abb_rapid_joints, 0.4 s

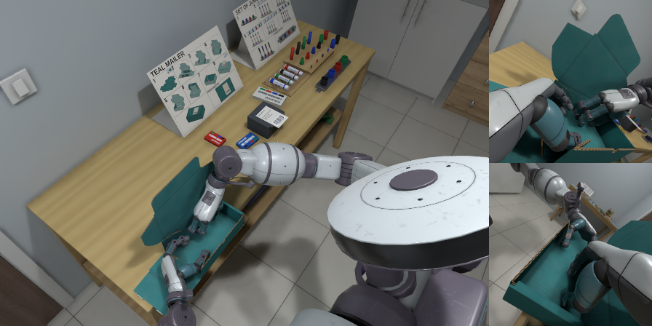R joints 58 37 -43 109 73 -75 -49, 607 -65 803, 10 2 -99, -7 100 1, 40, tips 21 29 152, 29 88 154, 6 90 154. L joints 17 22 -12 116 70 -36 26, 579 34 815, 7 -95 -30, -100 -6 -4, 55, tips 22 -21 153, 30 -96 154, 6 -96 155. Torso joints 453. Base. Camera 155 358 1920, 36 -50 -79, -80 -61 2
T_ROB_R: MoveAbsJ [57.6,37.1,-42.6,108.9,73.3,-74.9,-49.0], vmax, fine, tool0;
T_ROB_R: g_MoveTo 40.1;
T_ROB_R: Set_thumb [20.5,28.9,152.2];
T_ROB_R: Set_index [29.0,88.4,153.7];
T_ROB_R: Set_middle [5.6,90.4,154.5];
T_ROB_L: MoveAbsJ [16.6,21.6,-11.8,115.5,69.6,-36.3,26.4], vmax, fine, tool0;
T_ROB_L: g_MoveTo 55.0;
T_ROB_L: Set_thumb [21.8,-20.6,153.2];
T_ROB_L: Set_index [29.5,-96.2,154.3];
T_ROB_L: Set_middle [5.7,-95.7,155.0];
Set_torso [453.1];
Set_base [0.0,0.0,0.0];

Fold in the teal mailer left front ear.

T_ROB_R: MoveAbsJ [57.4,37.0,-43.2,108.1,72.2,-74.9,-49.4], vmax, fine, tool0;
T_ROB_R: g_MoveTo 43.7;
T_ROB_R: Set_thumb [21.6,25.9,152.9];
T_ROB_R: Set_index [29.5,89.9,154.7];
T_ROB_R: Set_middle [5.7,90.5,154.4];
T_ROB_L: MoveAbsJ [14.2,27.7,-5.6,114.6,82.9,-37.7,19.0], vmax, fine, tool0;
T_ROB_L: g_MoveTo 56.8;
T_ROB_L: Set_thumb [21.8,-18.6,153.2];
T_ROB_L: Set_index [29.5,-96.1,154.4];
T_ROB_L: Set_middle [5.7,-95.8,154.0];
Set_torso [452.0];
Set_base [0.0,-0.1,0.0];
